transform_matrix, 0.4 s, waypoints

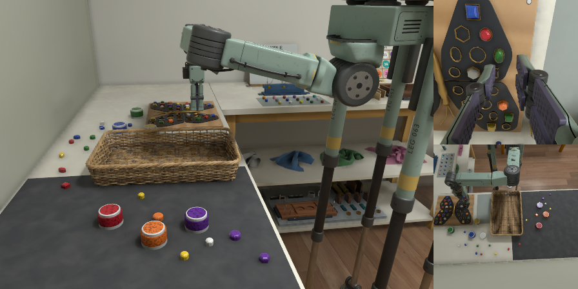R 459 -479 79, 0 0 -100, 26 97 0, 26. Base. Camera 868 635 437, -37 -84 -40, -92 40 0
matrix: -0.966 0.257 0.002 0.459 0.257 0.966 -0.001 -0.479 -0.002 0.000 -1.000 0.079; gripper: 0.026
base: 0.000 0.000 0.000

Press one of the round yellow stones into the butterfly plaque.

matrix: -0.978 0.211 0.002 0.513 0.211 0.978 0.001 -0.402 -0.002 0.001 -1.000 0.114
